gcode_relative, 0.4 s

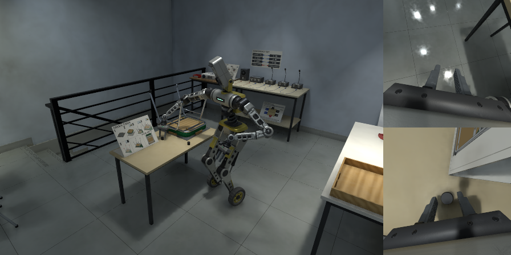R 459 -490 656, 30 23 -93, 61 -79 0, 48. L 329 268 720, 52 -7 -85, -14 -99 0, 34. Base. Camera 1430 1507 1720, -51 -76 -40, -83 56 0

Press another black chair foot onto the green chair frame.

T1 G91 G1 X1.7 Y1.7 Z-15.1
